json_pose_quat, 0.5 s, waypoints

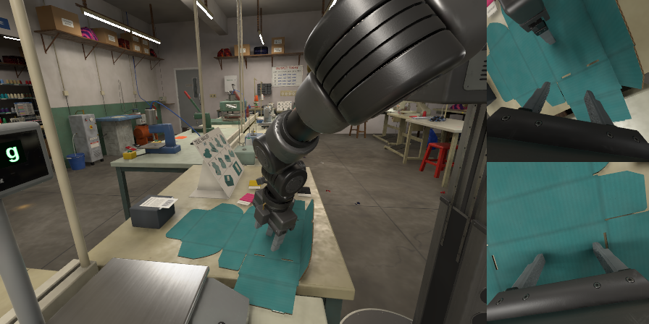R 489 27 17, 27 -2 -96, -6 -100 0, 92. L 485 210 95, 21 -30 -93, -65 66 -36, 66. Base. Camera 418 744 454, 22 -93 -28, -98 -22 -3
{"right": {"position": [0.489, 0.027, 0.017], "rotation": [0.005, 0.990, -0.029, 0.137], "gripper": 0.092}, "left": {"position": [0.485, 0.210, 0.095], "rotation": [0.042, -0.366, 0.911, -0.183], "gripper": 0.066}, "base": [0.000, 0.000, 0.000]}

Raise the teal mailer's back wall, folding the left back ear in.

{"right": {"position": [0.487, 0.025, 0.007], "rotation": [0.011, 0.991, -0.024, 0.131]}, "left": {"position": [0.538, 0.231, 0.086], "rotation": [-0.044, -0.799, 0.591, -0.098]}}
